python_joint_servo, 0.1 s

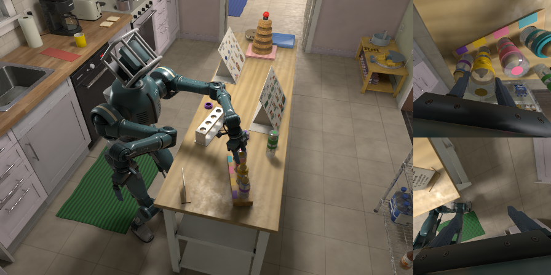R joints 86 -24 63 115 83 114 78, 349 -394 254, 0 -1 -100, 16 -99 1, 110. L joints 94 13 -86 60 -102 85 48, 631 69 207, 30 0 -96, 1 100 0, 54. Torso joints 372. Base. Camera 1091 -897 1297, -42 61 -67, 83 56 0
right.servo_j([1.493, -0.412, 1.093, 2.014, 1.440, 1.996, 1.363])
right.gripper.move(0.110)
left.servo_j([1.645, 0.221, -1.497, 1.055, -1.773, 1.481, 0.829])
left.gripper.move(0.054)
torso.move(0.372)
base.move(0.000, 0.000, 0.000)

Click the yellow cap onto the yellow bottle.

right.servo_j([1.493, -0.413, 1.092, 2.015, 1.439, 1.996, 1.363])
left.servo_j([1.618, 0.184, -1.506, 0.966, -1.784, 1.443, 0.780])
left.gripper.move(0.051)
